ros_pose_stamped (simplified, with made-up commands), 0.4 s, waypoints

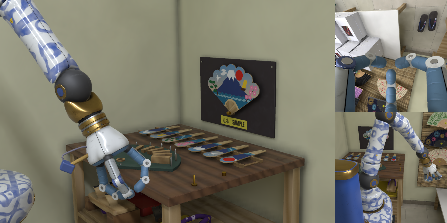R 381 -341 136, 34 -36 -87, 45 87 -19, 17, tips 0 -18 132, 14 8 132, -14 8 132. Base. Camera 103 -1151 473, 40 90 -19, 91 -41 -3
pose: {position: {x: 0.3812, y: -0.3408, z: 0.1365}, orientation: {x: 0.203, y: 0.945, z: -0.147, w: 0.212}}
gripper: {position: 0.0174}
thumb: {thumb_x: 0.0000, thumb_y: -0.0181, thumb_z: 0.1321}
index: {index_x: 0.0140, index_y: 0.0081, index_z: 0.1318}
middle: {middle_x: -0.0138, middle_y: 0.0077, middle_z: 0.1323}
base: {forward: 0.0000, left: 0.0000, turn_left: 0.000}

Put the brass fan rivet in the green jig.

pose: {position: {x: 0.3819, y: -0.3406, z: 0.1361}, orientation: {x: 0.202, y: 0.945, z: -0.147, w: 0.210}}
gripper: {position: 0.0193}
thumb: {thumb_x: 0.0000, thumb_y: -0.0187, thumb_z: 0.1324}
index: {index_x: 0.0155, index_y: 0.0089, index_z: 0.1326}
middle: {middle_x: -0.0155, middle_y: 0.0085, middle_z: 0.1329}
base: {forward: 0.0585, left: 0.0577, turn_left: 0.047}
